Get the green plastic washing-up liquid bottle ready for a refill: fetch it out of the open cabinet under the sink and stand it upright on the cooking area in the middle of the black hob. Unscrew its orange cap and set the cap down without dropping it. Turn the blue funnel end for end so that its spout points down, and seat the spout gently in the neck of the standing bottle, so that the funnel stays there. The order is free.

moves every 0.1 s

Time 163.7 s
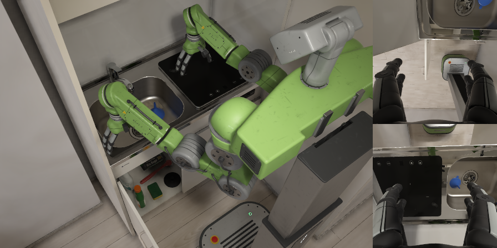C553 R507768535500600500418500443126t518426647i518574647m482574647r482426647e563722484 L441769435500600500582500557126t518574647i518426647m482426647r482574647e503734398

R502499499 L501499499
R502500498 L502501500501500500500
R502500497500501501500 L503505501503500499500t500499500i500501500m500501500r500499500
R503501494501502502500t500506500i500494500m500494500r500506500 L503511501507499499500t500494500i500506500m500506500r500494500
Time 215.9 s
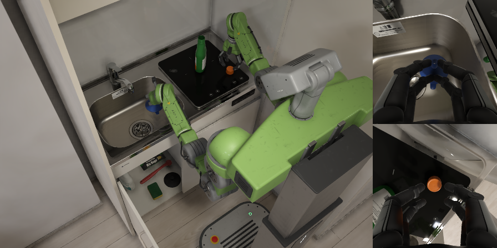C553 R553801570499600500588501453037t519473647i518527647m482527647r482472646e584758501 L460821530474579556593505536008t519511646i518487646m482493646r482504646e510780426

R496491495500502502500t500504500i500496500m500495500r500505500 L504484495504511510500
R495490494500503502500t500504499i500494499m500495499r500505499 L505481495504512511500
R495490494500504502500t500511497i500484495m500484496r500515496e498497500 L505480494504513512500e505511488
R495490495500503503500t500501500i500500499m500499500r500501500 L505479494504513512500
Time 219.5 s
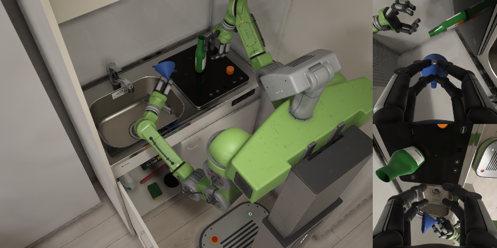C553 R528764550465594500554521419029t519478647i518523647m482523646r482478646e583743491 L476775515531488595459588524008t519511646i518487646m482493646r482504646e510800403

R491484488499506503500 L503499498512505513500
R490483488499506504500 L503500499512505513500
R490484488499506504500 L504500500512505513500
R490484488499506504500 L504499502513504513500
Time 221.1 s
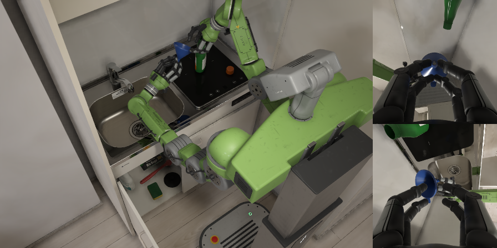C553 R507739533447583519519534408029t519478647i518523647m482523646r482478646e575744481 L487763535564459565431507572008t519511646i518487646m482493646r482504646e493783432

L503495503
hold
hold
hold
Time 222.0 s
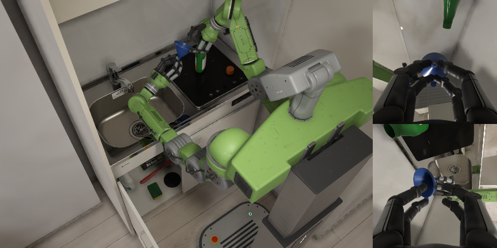C553 R507739533447583519519534408029t519478647i518523647m482523646r482478646e574744482 L487763536564459565431507572008t519511646i518487646m482493646r482504646e493783433

hold
L501499499500500500500
hold
R500500499500501501500 Lt500493497i500513495
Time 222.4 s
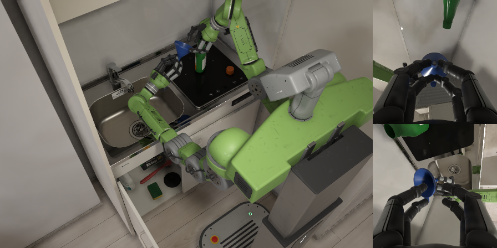C553 R507739533447582519519534408029t519478647i518523647m482523646r482478646e574744482 L487763536564459565431506572008t519511646i518487646m482493646r482504646e493782433

R498502500499503501500
R495505501498504501500
R492509502497506502500
R490513502497507502500
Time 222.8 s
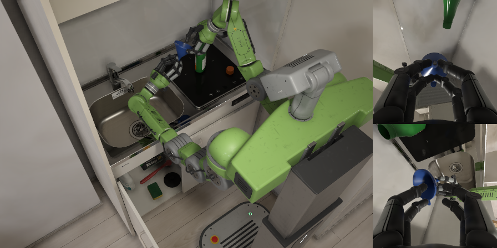C553 R504742534447582520511530405029t519478647i518523647m482523646r482478646e573746482 L487763536564459565431506572008t519511646i518487646m482493646r482504646e493782433

R490515503498505501500
R491514503498503501500
R492512502
R495509501
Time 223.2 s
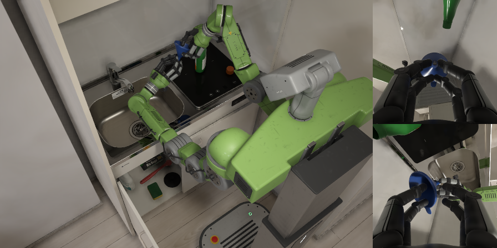C553 R500749536447582520507528404029t519478647i518523647m482523646r482478646e571751483 L487763536564459565431506572008t519511646i518487646m482493646r482504646e493783433

R497505500
R499502500
hold
hold
Rt500503500i500497500m500498500r500502500
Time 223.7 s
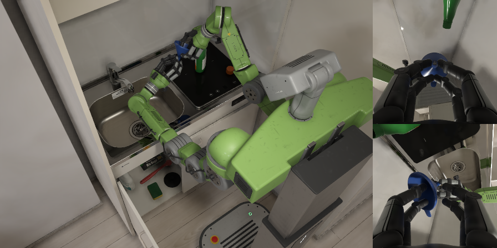C553 R499750536447582520507528404029t519478647i518523647m482523646r482478646e570752483 L487763536564459565431506572008t519511646i518487646m482493646r482504646e493783433

Rt500505500i500495500m500495500r500504500
Rt500505500
Rt500505500i500495500m500495500r500504500
Rt500505500i500495500m500495500r500504500
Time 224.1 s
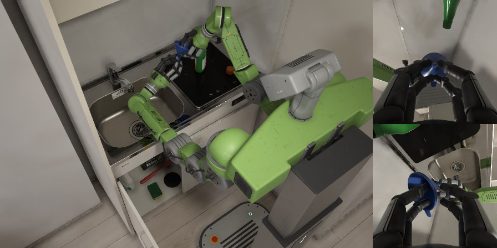C553 R499750536447582520507528404017t519484647i518517647m482518646r482482646e570752483 L487763536564459565431506572008t519511646i518487646m482493646r482504646e493783433

Rt500505500i500495500m500495500r500504500
Rt500505500i500495500m500495500r500504500
Rt500505500i500495500m500495500r500504500
Rt500505500i500495500m500495500r500504500
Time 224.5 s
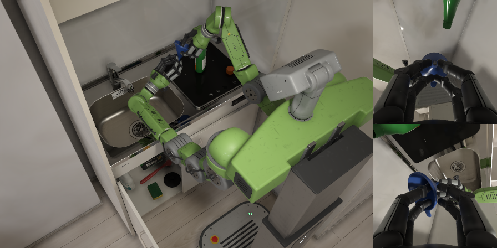C553 R499750536447582520507528404005t519490647i518512647m482512647r482486646e570752483 L487763536564459565431506572008t519511646i518487646m482493646r482504646e493783433

Rt500505500i500495500m500495500r500504500
Rt500505500i500495500m500495500r500504500
Rt500500499i500499500m500495500r500504501
Rt500499499i500500499m500495500r500504500
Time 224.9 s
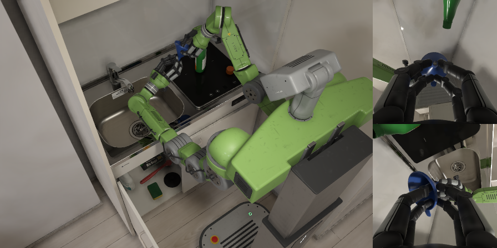C553 R499750536447582520507528404002t519492647i518510648m482508647r482490647e570752483 L487763536564459565431506572008t519511646i518487646m482493646r482504646e493783433

Rt500505498i500493497m500496498r500503498
Rt500510497i500487495m500491495r500509495
Rt500513495i500484493m500487493r500513493
Rr500513494
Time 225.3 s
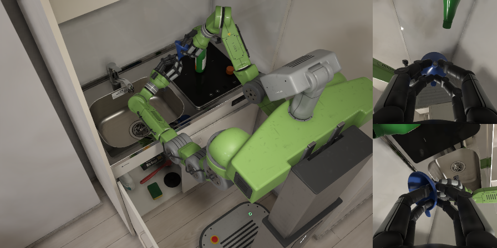C553 R499750536447582520507528404000t518494647i518509647m482506646r482491646e570752483 L487763536564459565431506572008t519511646i518488646m482493646r482504646e493782433

Ri500484493r500513494
Rm500487493
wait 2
Rt500512494i500483492m500486493r500514493 Lt500496498i500506498m500506497r500493497
Lt500501500i500501500m500501500r500499500
Li500499500m500499500r500501500
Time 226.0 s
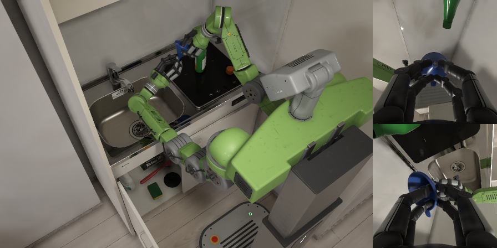C553 R499750536447582520507528404000t518494647i518509647m482506646r482491646e570752483 L487763536564459565431506572010t519513647i518487646m482492647r482505647e493782433

Rr500514494 Lt500501500i500498500m500499500r500502500
Lt500502500i500498500m500498500r500502500
Lt500503500i500497500m500497500r500503500
Lt500508500i500491500m500489500r500512500
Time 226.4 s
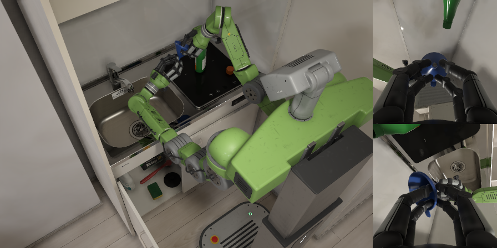C553 R499750536447582520507528404000t518494647i518509647m482506646r482491646e570752483 L487763536564459565431506572015t519515647i518484646m482489647r482508647e493783433

Lt500509500i500490500m500487500r500516500
Lt500506500i500493500
Li500498501
hold
